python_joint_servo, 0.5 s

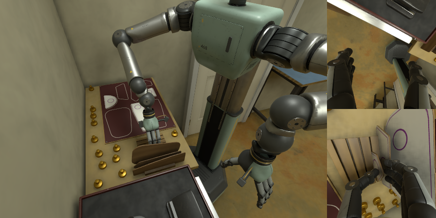R joints 70 37 -109 109 -37 -22 79, 439 -40 930, 15 40 -91, 33 84 42, 11, tips 0 -15 145, 23 14 147, 0 14 146, -23 15 147. L joints 128 75 -136 128 -78 2 -131, 379 382 1115, -1 0 -100, 0 -100 0, 126, tips 0 76 145, 23 -74 147, 0 -74 147, -23 -74 147. Torso joints 922. Base. Camera 757 417 1676, -47 -57 -67, -78 63 2
right.servo_j([1.229, 0.646, -1.909, 1.897, -0.654, -0.380, 1.386])
right.gripper.move(0.011)
right.move_thumb(0.000, -0.015, 0.145)
right.move_index(0.023, 0.014, 0.147)
right.move_middle(0.000, 0.014, 0.146)
right.move_ring(-0.023, 0.015, 0.147)
left.servo_j([2.232, 1.308, -2.368, 2.232, -1.355, 0.038, -2.279])
left.gripper.move(0.126)
left.move_thumb(0.000, 0.076, 0.145)
left.move_index(0.023, -0.074, 0.147)
left.move_middle(0.000, -0.074, 0.147)
left.move_ring(-0.023, -0.074, 0.147)
torso.move(0.922)
base.move(0.000, 0.000, 0.000)

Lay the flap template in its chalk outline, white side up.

right.servo_j([1.209, 0.639, -1.913, 1.875, -0.633, -0.383, 1.364])
right.gripper.move(0.012)
right.move_ring(-0.023, 0.014, 0.147)
left.servo_j([2.231, 1.307, -2.368, 2.230, -1.355, 0.039, -2.281])
